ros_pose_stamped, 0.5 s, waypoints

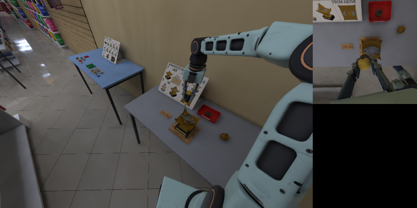R 517 148 311, 0 0 -100, -18 -98 0, 31. Base. Camera -4 162 750, 66 23 -72, 34 -94 0
pose: {position: {x: 0.5174, y: 0.1485, z: 0.3112}, orientation: {x: 0.996, y: -0.088, z: -0.002, w: 0.001}}
gripper: {position: 0.0305}
base: {forward: 0.0000, left: 0.0000, turn_left: 0.000}

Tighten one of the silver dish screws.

pose: {position: {x: 0.5156, y: 0.1492, z: 0.3066}, orientation: {x: 0.835, y: -0.551, z: 0.001, w: 0.002}}
gripper: {position: 0.0213}
